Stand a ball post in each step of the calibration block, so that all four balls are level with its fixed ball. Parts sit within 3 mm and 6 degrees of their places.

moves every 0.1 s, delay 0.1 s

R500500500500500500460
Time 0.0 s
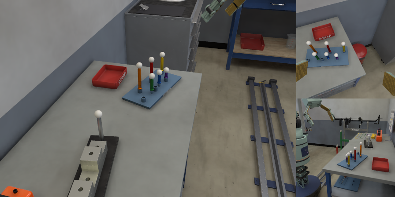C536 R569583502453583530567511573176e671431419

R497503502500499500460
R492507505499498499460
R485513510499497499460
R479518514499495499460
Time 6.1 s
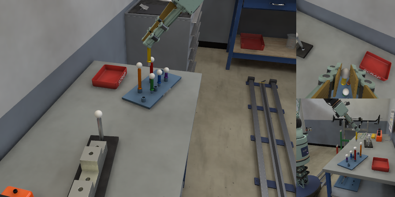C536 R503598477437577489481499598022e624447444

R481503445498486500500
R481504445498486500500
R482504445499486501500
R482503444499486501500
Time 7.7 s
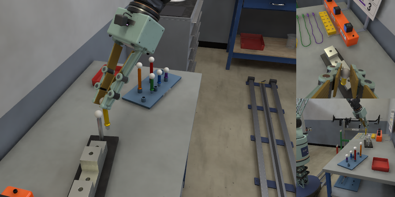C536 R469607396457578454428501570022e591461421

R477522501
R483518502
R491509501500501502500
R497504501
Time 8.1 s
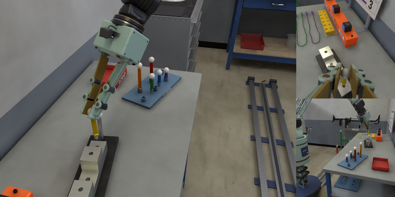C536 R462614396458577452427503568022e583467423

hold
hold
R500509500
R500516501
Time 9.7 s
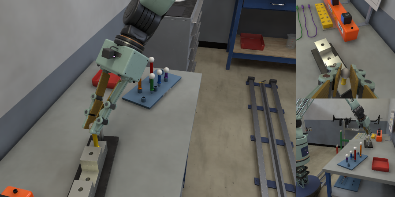C536 R462627397457577452427502568030e575474424

hold
hold
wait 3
R502493503
R505485506
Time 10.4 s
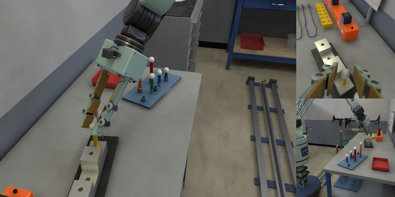C536 R462627397457577452427502568042e576473424

R509476513500502500500
R513475520500504500500
R518478532500506500500
R522483543500508500500
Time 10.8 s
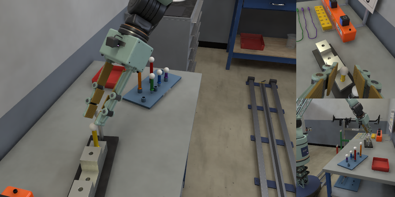C536 R466618403455577454430501571042e585466427

R524489549500510500500
R525492550500512499500
R525495550501514499500
R524497551501515499500
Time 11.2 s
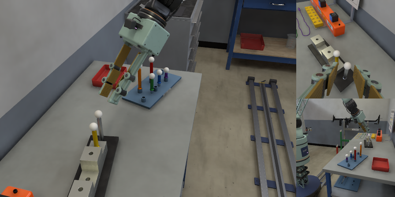C536 R477613423448576461442501581042e596459434

R525499551501515499500
R525500552501515499500
R524501551501516499500
R524501551501517499500
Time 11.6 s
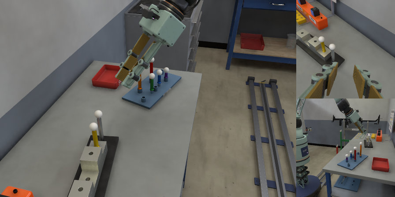C536 R487612443441576473460501592042e605455440

R525502552501517499500
R525502552502517499500
R524503552502517499500
R524502551502516499500
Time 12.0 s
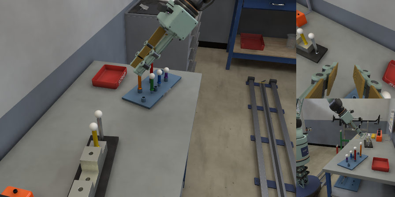C536 R497613464436576487482501598042e613452445

R524502553502515499500
R524503553501515499500
R523504553501514499500
R522505552501512499500
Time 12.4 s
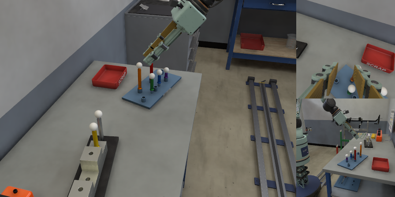C536 R508614485435576500502502600042e618451451

R519506549502510499500
R516507544502509499500
R509508533
R504508522501503499500
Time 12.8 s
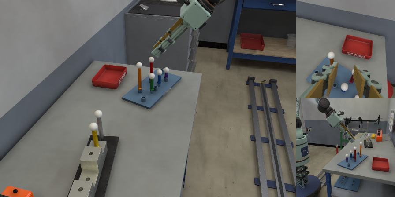C536 R515616502435576508514501599042e620452456

R500505511501502499500
hold
hold
hold
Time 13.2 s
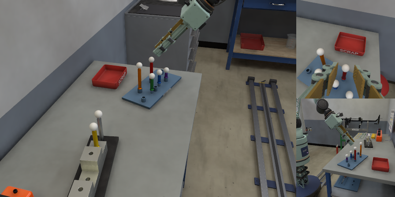C536 R516618508436576510516501599042e619454459

R497505501
R493510502
R488517503
R486520502
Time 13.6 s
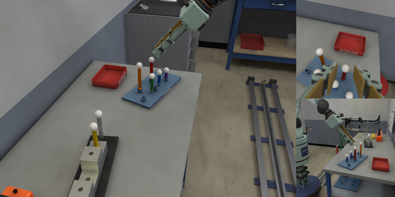C536 R514621508437577511517500599042e616456461

R487520502
R489517502
R491512502
R493509502
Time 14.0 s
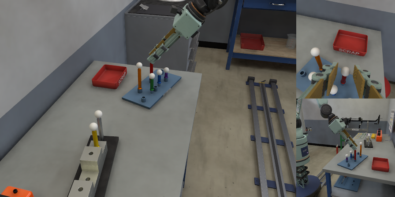C536 R509628509437577510517500599042e609461465

R496505501
R499502500
hold
hold
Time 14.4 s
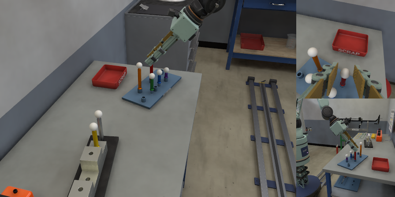C536 R508630510437577511517500599042e607463466

R500500500500500500460
R500500500500500500460
R500500500500500500460
hold
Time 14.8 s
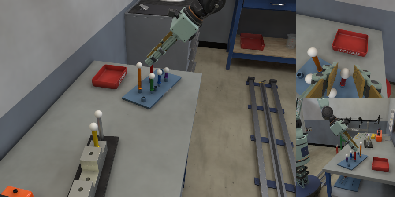C536 R508630510437577511517500599039e607463466

R500500500500500500467
R500500500
hold
hold
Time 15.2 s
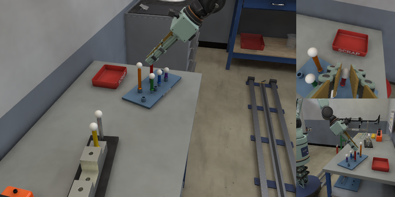C536 R508630510437577511517500599022e607463466

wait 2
R500492500
R500483500
R501470499500499500500
R500461498500498500500
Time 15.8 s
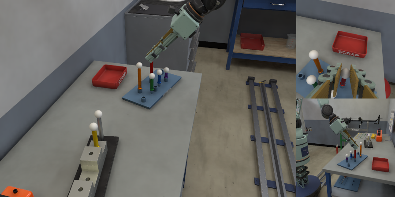C536 R508624510436576511516500599022e611459463

R499453495500497500500
R497449492500497500500
R495449483500496500500
R494451474500495500500
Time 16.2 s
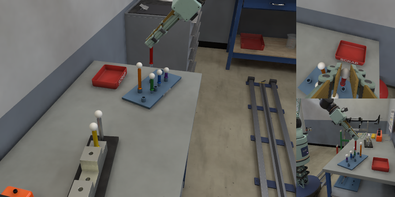C536 R507607507436577509513500599022e620452456

R491460462500494500500
R489472453499494500500
R486486446499493501500
R486494442499493501500
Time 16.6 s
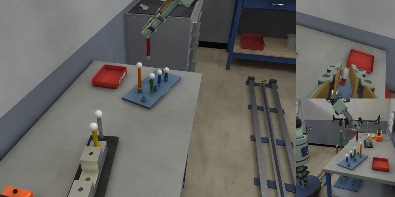C536 R502591488436577504505499600022e628444441

R486498441499492501500
R485499441499492500500
R486499442498491500500
R486500442498491500500
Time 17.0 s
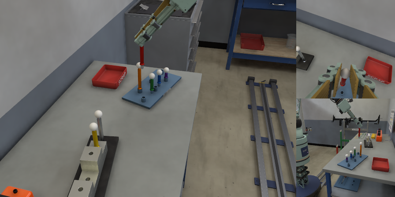C536 R496591464436577498495499600022e627443432

R487499442498491500500
R487499442499492500500
R486499442499491500500
R486499441498491501500
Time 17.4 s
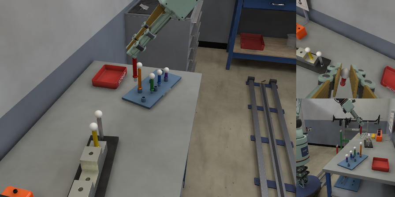C536 R490591441437577491485499599022e624443424

R487499441498491501500
R487499442499491501500
R486499442499492500500
R485498442498492500500
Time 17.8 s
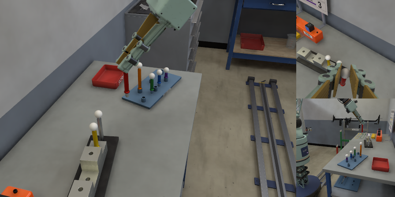C536 R485590417438577484474499597022e621443416

R486498442498492500500
R486498443499492501500
R486499442499492501500
R485500442499493500500
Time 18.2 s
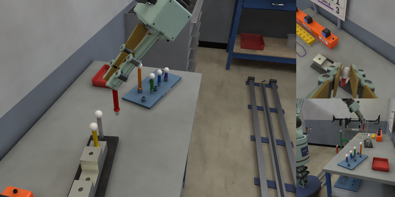C536 R479590393440577478464499593022e616445408

R482505444498493500500
R480511446498494500500
R476523458498494501500
R475532471499495501500
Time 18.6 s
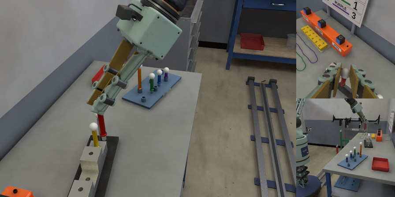C536 R472594374443578474458500591022e610448402

R474539487498495502500
R476542497498496501500
R481535502
R487526503
